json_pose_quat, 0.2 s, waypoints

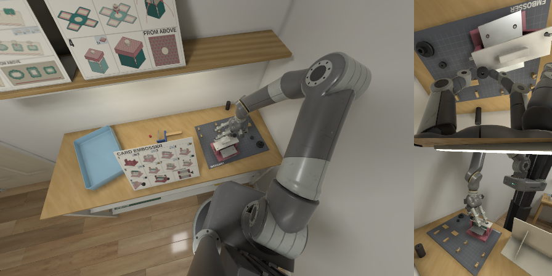R 531 180 142, 0 1 -100, -39 92 1, 25, tips 0 -26 176, 30 124 157, 0 22 178, -30 124 157. Base. Head 20 61. Camera 2 179 978, 46 17 -87, 35 -94 0
{"arm": {"position": [0.531, 0.180, 0.142], "rotation": [0.002, -0.199, 0.980, 0.003], "gripper": 0.025, "thumb": [0.000, -0.026, 0.176], "index": [0.030, 0.124, 0.157], "middle": [0.000, 0.022, 0.178], "ring": [-0.030, 0.124, 0.157]}, "base": [0.000, 0.000, 0.000], "head": [0.353, 1.058]}

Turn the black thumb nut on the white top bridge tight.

{"arm": {"position": [0.531, 0.181, 0.142], "rotation": [0.003, 0.096, 0.995, 0.003], "gripper": 0.007, "thumb": [0.000, -0.009, 0.170], "index": [0.030, 0.113, 0.166], "middle": [0.000, -0.002, 0.168], "ring": [-0.030, 0.114, 0.165]}, "base": [0.000, 0.000, -0.001]}
